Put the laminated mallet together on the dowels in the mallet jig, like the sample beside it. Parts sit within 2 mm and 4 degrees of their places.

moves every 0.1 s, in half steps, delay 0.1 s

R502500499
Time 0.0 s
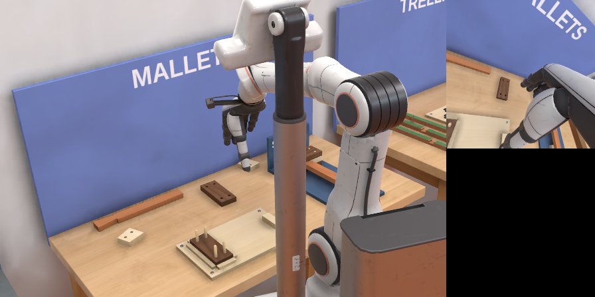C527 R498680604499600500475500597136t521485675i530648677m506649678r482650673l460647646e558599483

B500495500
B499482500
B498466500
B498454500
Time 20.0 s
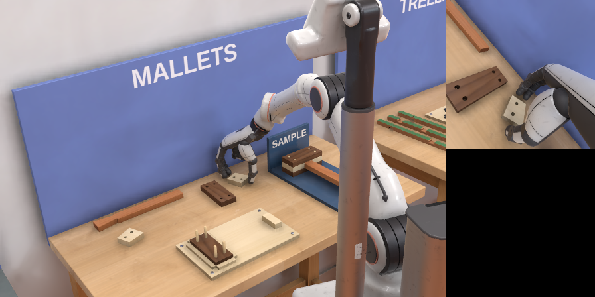C527 R496736670500600500418500557075t521518677i534615678m509615678r486557594l470555585e557629566

R502508499
R502498499
hold
hold
hold
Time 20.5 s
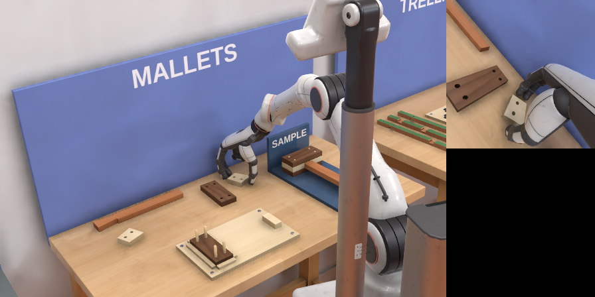C527 R496736670500600500418500557075t521518677i534614678m509615678r486557594l470555585e557629567

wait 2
R501496498t500503500i500497500m500498500
Rt500509500i500492500m500492500
Rt500512500i500488500m500488500
Rt500511500i500488500m500488500
Rt500499500i500499500m500501500
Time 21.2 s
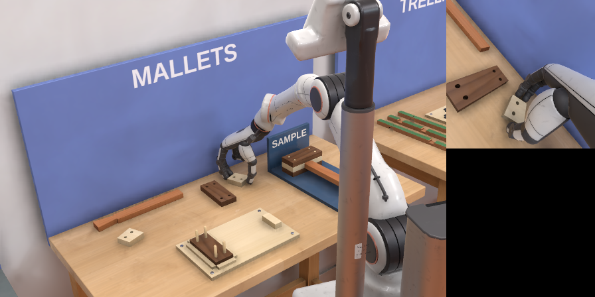C527 R496736670500600500418500557064t521524677i534609678m509609678r486557594l470555585e557629567

Rt500506499i500498499m500499499r500501498l500501499
Rt501518497i499493499m500494498r500500496l500500497
Rt502528494i498486498m499486497r500500496l501500496
R502496499t502525494i498486497r500500496l501501496
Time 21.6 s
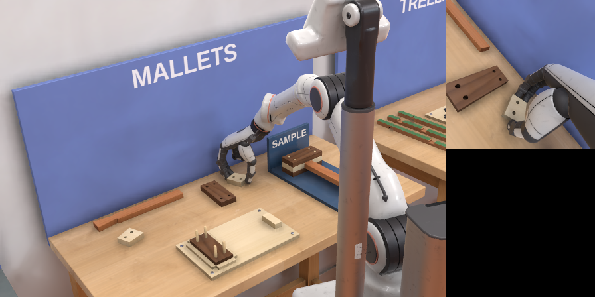C527 R496736670500600500418500557052t521530676i534603678m509604677r486557592l470556583e557629567

R501492498t502526494i499484497m499486497r500500496l501501496
R501488496500498500500m500486496r500500496l501501496
R500476479500494500500i499485497r500501496l500501497
R497466461500488500500i498486497m500487496r499501496l500501497
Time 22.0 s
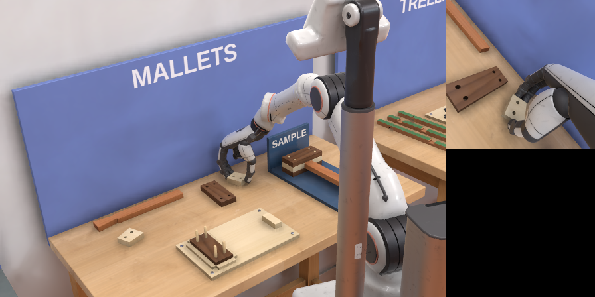C527 R496735670500600500417500556050t521531676i534602678m509602678r486557587l470556578e557628566

R494460435500480500500t502525494i498487497m500488496r499501496l500501497
R491464411500472500500t502524495m499488497r499501497l500501497
R489470397498466501500t502523495i499488497m499489497r500502497
R487472391498464501500l500501498
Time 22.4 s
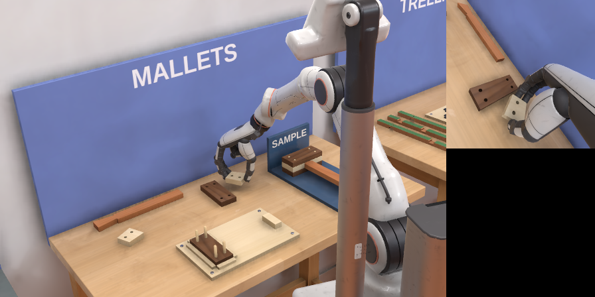C527 R495728659500600501412500547050t521531677i533602678m509602678r486558582l469558574e559620558

R486474387496464499500t502522495r500502499
R486474387496464499500
R486474385496462499500i499488498r499502499
R488474387496462501500
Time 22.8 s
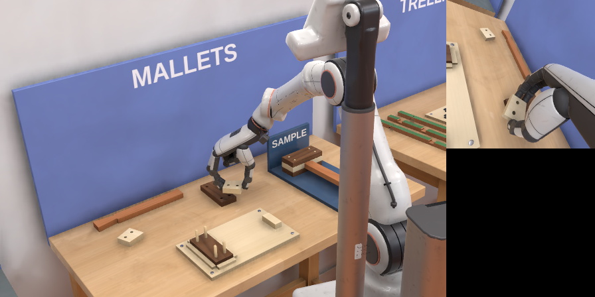C527 R492722633500600502402500519051t521530677i534602678m509602678r486560580l469559572e561611546

R488478387496462501500
R488484385496462499500
R488488385496462499500
R488488387496464499500
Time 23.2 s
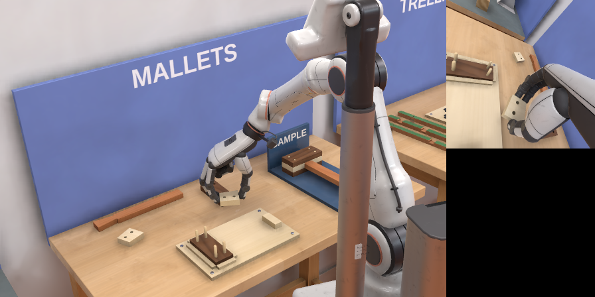C527 R489718609500600502400500491051t521530677i534602678m509602678r485561579l469559572e563606535

R488488387496464499500
R488488387496464499500
R487488389496464499500
R487490391496464499500
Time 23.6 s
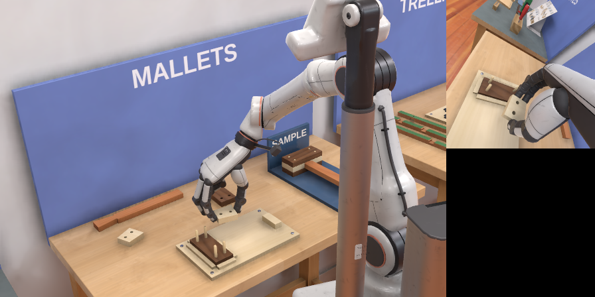C527 R486716584500600501406500465051t521530677i534602678m509602678r485561579l469559572e565602525

R490494409498470501500
R495500433498478501500
R498506457496486499500t501522496
R498510478
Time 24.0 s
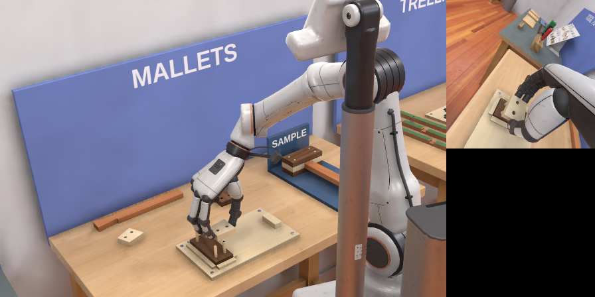C527 R484715565500600502417501445051t521530677i534602678m509602678r485561579l469559572e566600518

R500508494
R502502499498500501500
R502498499
Rt501521495i499489498m500490497
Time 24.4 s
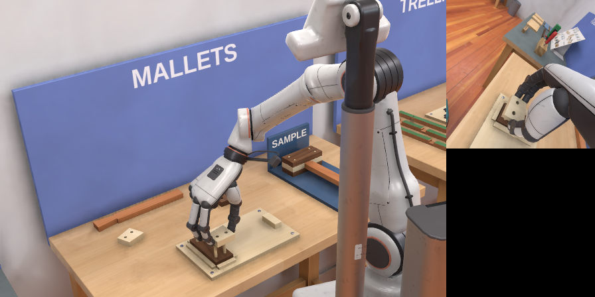C527 R483717562500600500418500443051t521530677i534601678m509602678r485561579l469559572e565600518

hold
R500502500
R497506503501500502500
R495506504
R497506503
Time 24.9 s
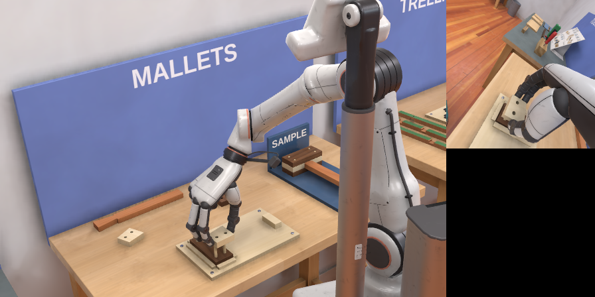C527 R483717562500600500418500443051t521530676i534601678m509602678r485561579l469559572e565601519

R496506501t502522496
R498504501501502502500
R500504500
R502506499
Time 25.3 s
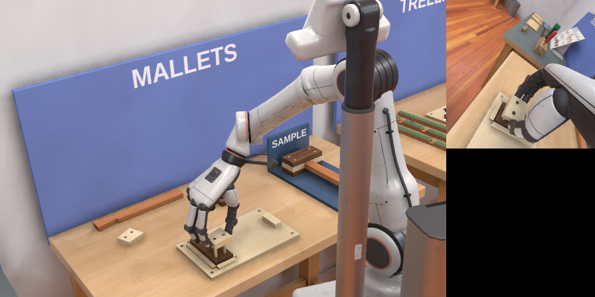C527 R481719563499600500418499443051t521530677i534602678m509602678r485561579l469559572e564601520

R504508499
R504508499
R502508499
R502508499
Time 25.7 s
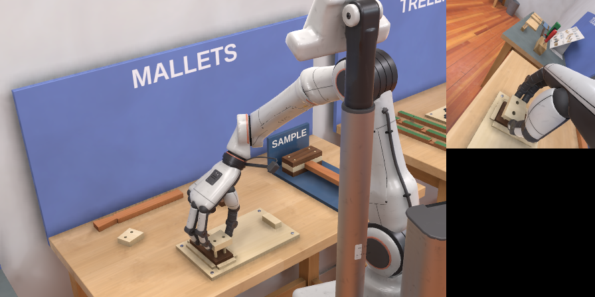C527 R481721563499600500418499443051t521530677i534602678m509602678r485561579l469559572e563601521

R502508499
R502508499
R502508499t502521496
R502510499
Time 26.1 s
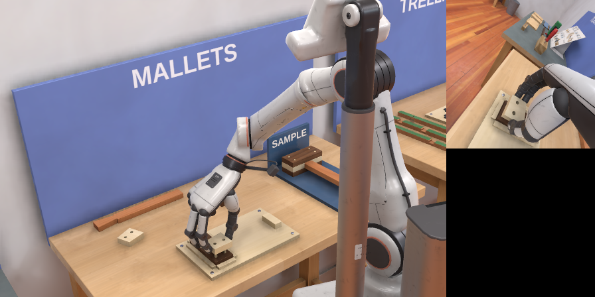C527 R481723563499600500418499443051t521530677i534602678m509602678r485561579l469559572e562602522

R504510499
R504508499
R502508499
R502508499
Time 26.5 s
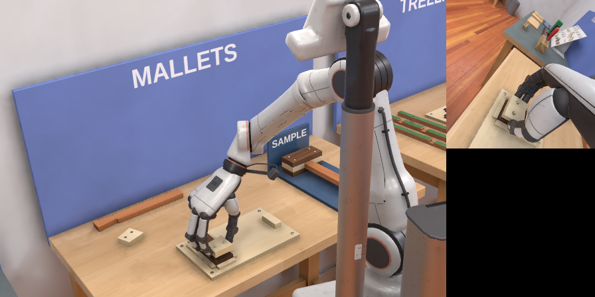C527 R481725563499600500418499443051t521530677i534601678m509602678r485561579l469559572e562602523

R502508499
R502508499
R502510499
R504506499
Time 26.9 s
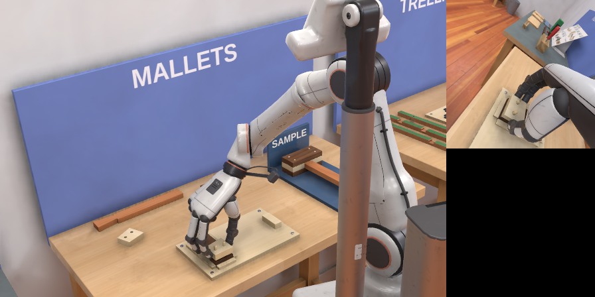C527 R481728563499600500418499443051t521530677i534601678m509602678r485561579l469559572e561603524

R504502499
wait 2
R502498499t501510498i499495499m500495498
R502496499t501500500i500499500m500499500
Rt500499500i500501500m500501500
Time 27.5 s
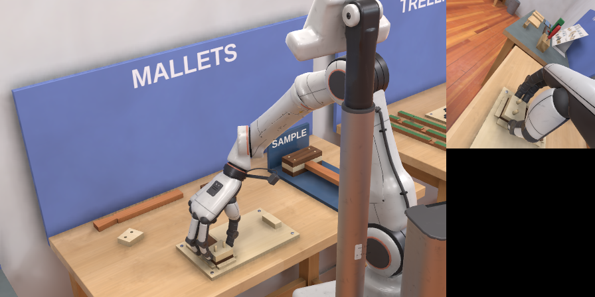C527 R481729563499600500418499443052t521529677i534602678m509602678r485561579l469559572e560603524

Rt500499500i500502500m500502500
Rt500499500i500502500m500503500
Rt500498500i500503500m500503500
Rt500493500i500508500m500507500r500498505l501498505
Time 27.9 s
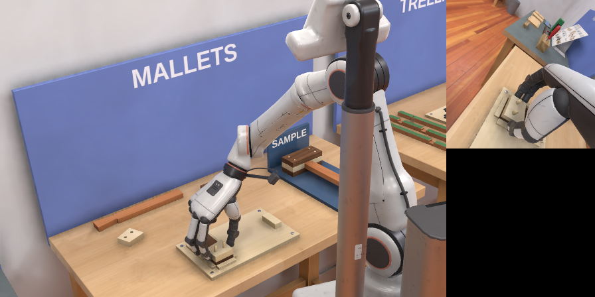C527 R481729563499600500418499443056t521527677i534604678m509605678r485561579l469559572e560603524

Rt500494500
Rr500497509l501498508
Rt500500499i500500499m500501500r500499506l501499506
R502494499t500497500i500503500m500503500r500501505l500500504
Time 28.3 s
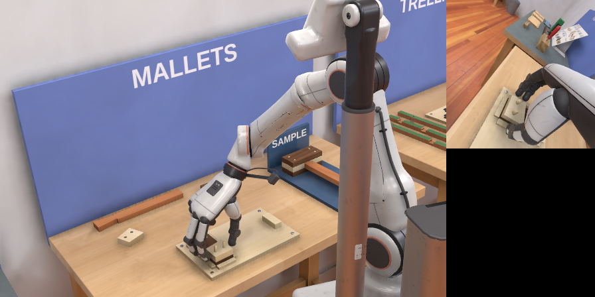C527 R481729563499600500418499443069t521521677i534612678m509611678r486558588l469556579e560603524

R502488499r500500503l500500502
R495470504502498499500r500499504l500500502
R484454509502496499500r500499502
R460454520502492501500r500499502l501499502
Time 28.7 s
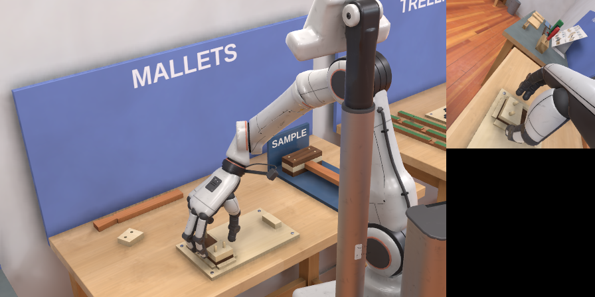C527 R480724564499600501418500442074t521519677i534614678m509614678r486558593l469556583e561602523

R437466528503486503500
R415476539503484503500
R405482546506482505500
R397496548506480505500
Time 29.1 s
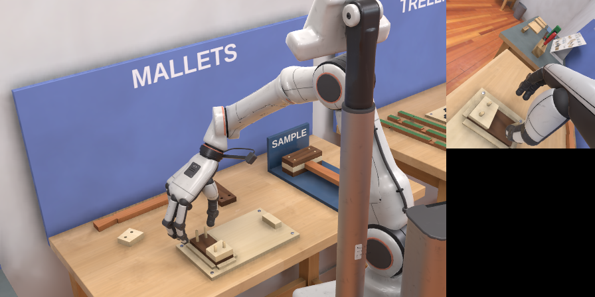C527 R465717571497600503425500434075t521518677i534614678m509614678r486557594l470555585e555605528

R393514549506480507500
R394524551504480507500
R396526551505480509500
R405524546507482509500
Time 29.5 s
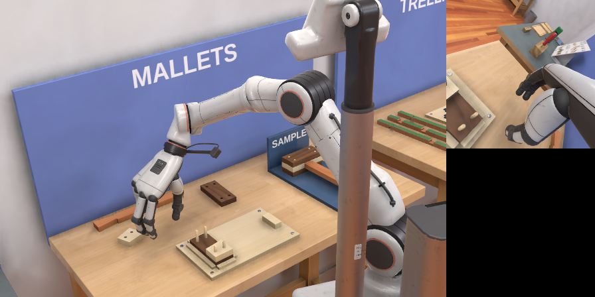C527 R442720582494600505436500423075t521518677i534614678m509614678r486557594l470555585e537618541

R410522542507482509500
R421520537505484509500
R433520534504488507500
R451518525504492505500
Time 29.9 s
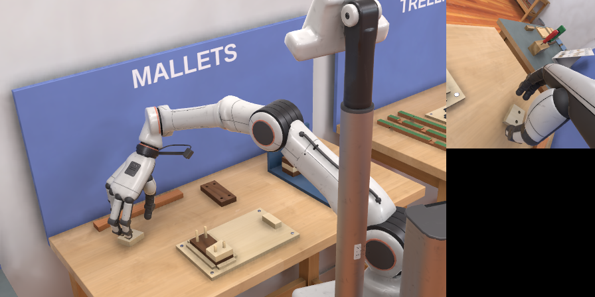C527 R423725591489599507446500416075t521518677i534614678m509614678r486557594l470555585e522639551

R471512515504494505500
R487506506
R497500503501500504500
hold
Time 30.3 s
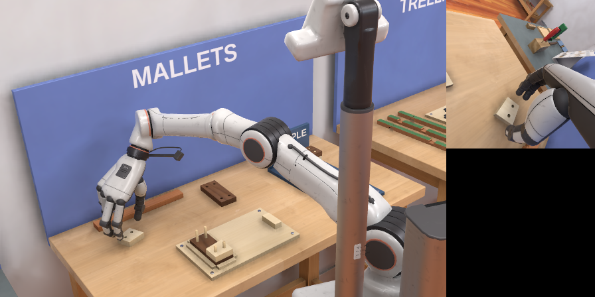C527 R416728594487599508450500414075t521518677i534614678m509614678r486557594l470555585e516651555

hold
hold
R503502497
R503510495
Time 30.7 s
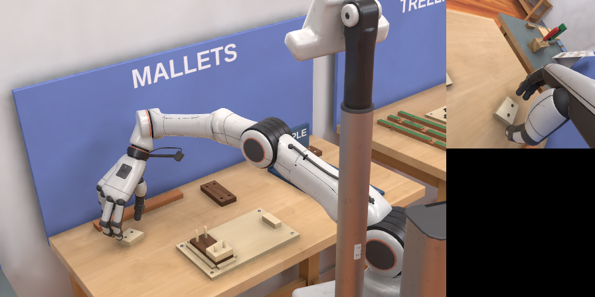C527 R416728594487599508449500414075t521518677i534614678m509614678r486557594l470555585e516651555

R501522496
R501530496
R503528497
R503516497
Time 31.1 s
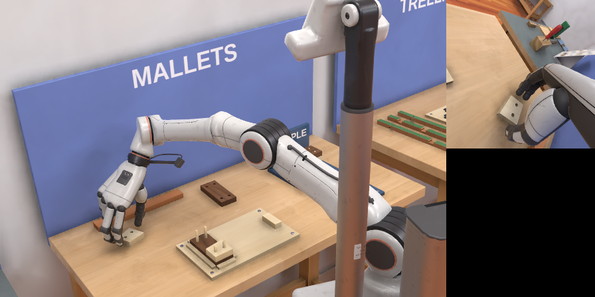C527 R416733593487599508449500414075t521518677i534614678m509614678r486557594l470555585e516652555

hold
hold
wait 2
R502500499t500503500i500497500m500497500
Rt500509500i500491500m500492500
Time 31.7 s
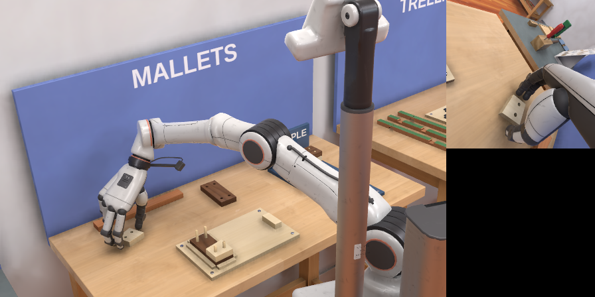C527 R416735593487599508449500414075t521518677i534614678m509614678r486557594l470555585e516652555

Rt500512500i500488500m500488500
Rt500511500i500487500m500488500
Rt500508500i500494500m500495500
Rt500503499m500499499
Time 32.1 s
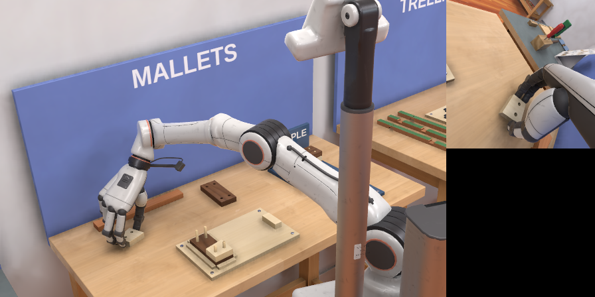C527 R416735593487599508449500414053t521528677i534603678m509603678r486557594l470555585e516652555

Rt501514497i499494498m499495498r500501496l501501497
Rt502524494i498489497m499489496r500500496l501501496
Rt502526494i498487497m499488497r500500496
R503492497t502527494i498485497m500486496r500500496l501501496
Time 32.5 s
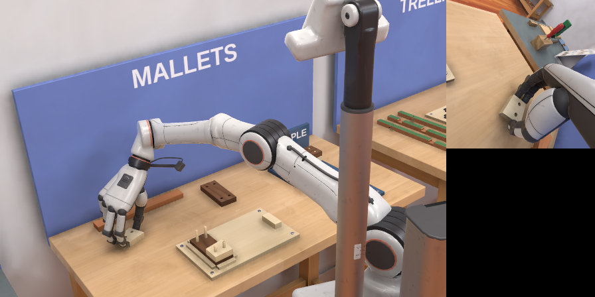C527 R416735593487599508449500414051t521530676i534602678m509602677r486557591l470556582e516652555

R507484496500502500500i499484497r500500496
R521468492500504500500r500501496l501501497
R538452489500508500500t502526494i499486497r500501496l500501497
R560442485500514500500t502525494m499488497r500501496l500501497
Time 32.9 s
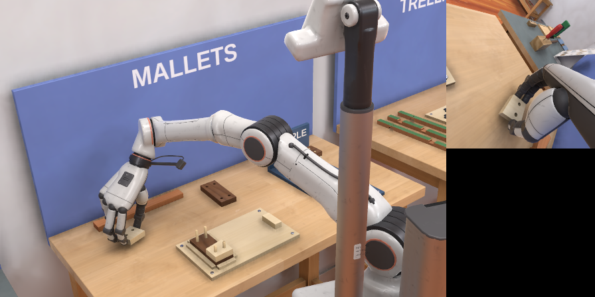C527 R418732593487599508448500415050t521530676i534601678m509602677r486557586l470557578e518648554

R576444480500516500500t502523495i498487497m499489497r500501496l500501497
R587444477500518500500i498488497r499501497l500501497
R597442474499522498500t502522495r499501497
R604454472499522498500r499502498
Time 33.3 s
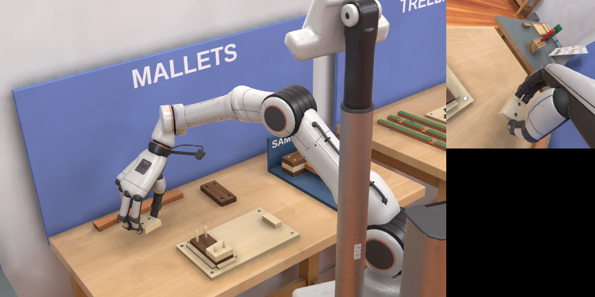C527 R433721589487599510438500421050t521530676i534601678m509602678r486559581l469559574e531626546

R606478472498522499500
R606494472498522499500
R598498472499522496500t502524495r500501499
R585502476499518496500
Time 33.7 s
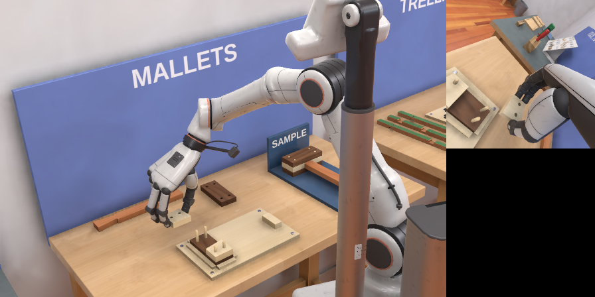C527 R455715583488599512425499433051t521530676i533601678m509601678r485560580l469559572e549609534

R562506482499512498500
R537510491499508498500
R517510495
R506506498
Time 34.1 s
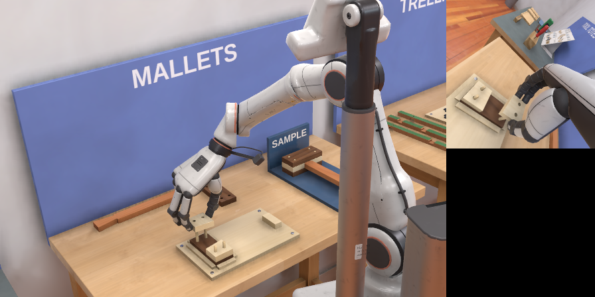C527 R469717580490599513419499442050t521530676i533601678m509601678r486561579l469559572e559604526

hold
hold
hold
hold
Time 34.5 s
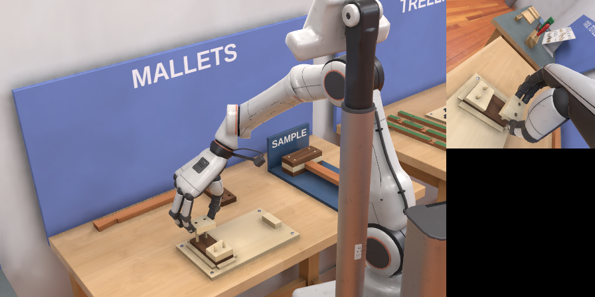C527 R470718579491599513418500442050t521530676i533601678m509601678r486561579l469559572e558604526

R502502499
R502504499
R502506499502500499500
R502508499
R504510499
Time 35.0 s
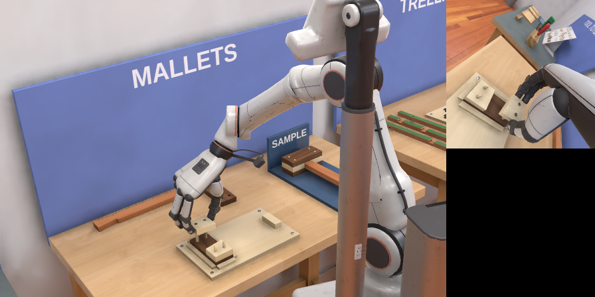C527 R469719580491599513419500442050t521530676i533601678m509601678r486561579l469559572e558604527

R504510499
R502508499
R502510499
R504510499
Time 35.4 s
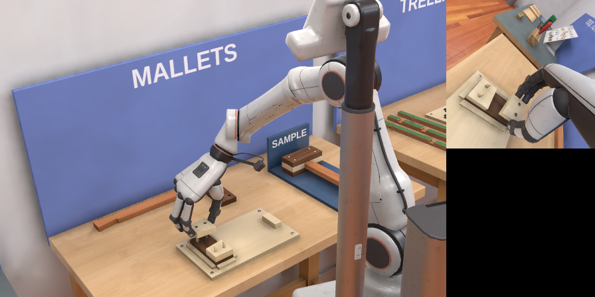C527 R469721580491599514418501442050t521530676i533601678m509601678r486561579l469559572e557604528

R504510499
R502508499
R502508499
R503508497
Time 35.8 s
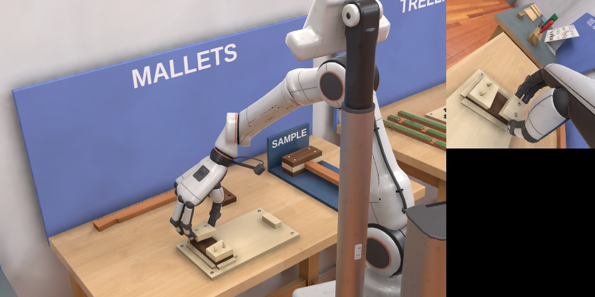C527 R469724580491599514419501442050t521530676i533601678m509601678r486561579l469559572e556605529

R503510497
R502510499
R502510499
R504508499
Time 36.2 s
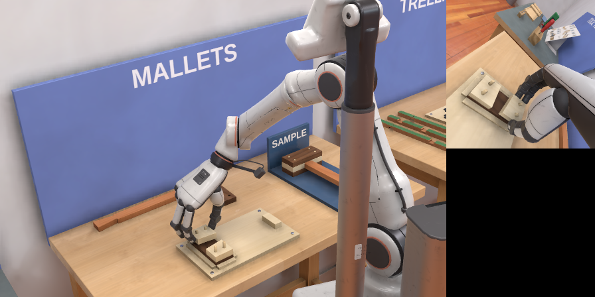C527 R469726579491599514418501442050t521530676i533601678m509601678r486561579l469559572e556605530

R504508499
R502504499
hold
hold
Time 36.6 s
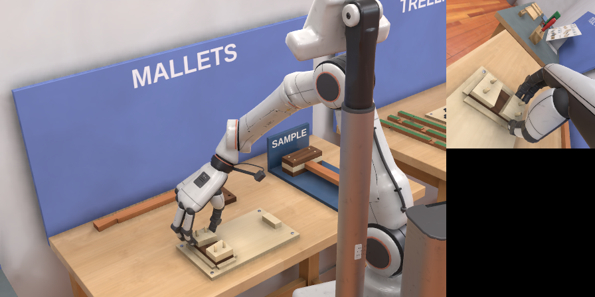C527 R470728580491599514418501442050t521530676i533601678m509601678r486561579l469559572e555606530

Rt501518497i499491499m500492498
R502496499t500506499i500497499m500497499
Rt500499500i500501500m500501500
Rt500499500i500501500m500501500
Rt500499500i500502500m500502500
Rt500498500i500502500m500502500
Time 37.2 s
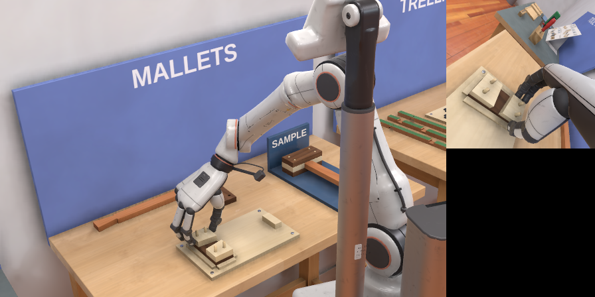C527 R469728580491599514419501442054t521527677i534603678m509603678r486561579l469559572e555606530

Rt500495500i500505500m500506500r500499502l500499502
Rt500494500i500507500m500507500r500496504
Rr500498508l501497507
Rt501498500r500499506l501498505
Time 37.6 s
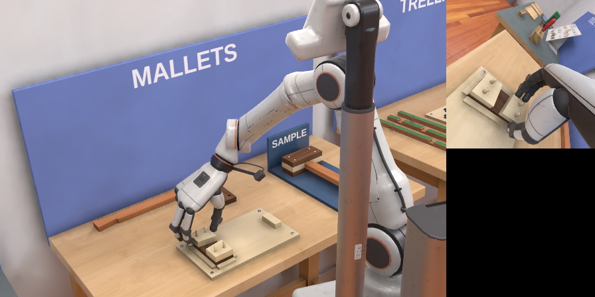C527 R469728580491599514418501442064t521523677i534608678m509609678r486559582l469558574e555606530

Ri500501500m500501500r500500504
R504496499r500500503l500500502
R504490499r500500503l500500502
R502478499r500500503l501500502
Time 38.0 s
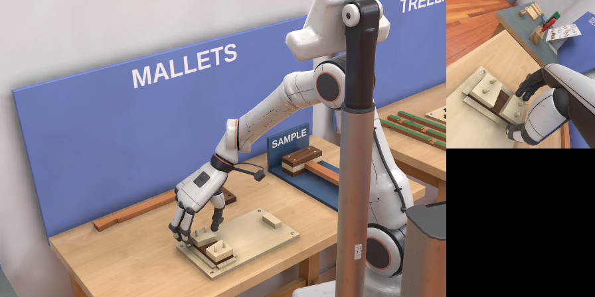C527 R470728580491599514419501442069t521521677i534611678m509611678r486557588l469556579e555606530

R502466499r500500503l501500502
R502458499r500500503l501500502
R502456499l500500503
R502466499
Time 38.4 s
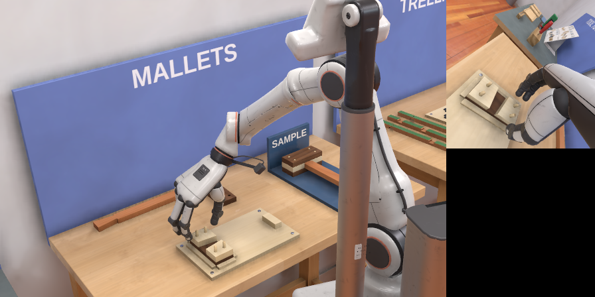C527 R470722579491599514419501442069t521521677i534611678m509612678r486557592l470556582e557604528

R502480499l500499501
R502492499
R502496499
hold
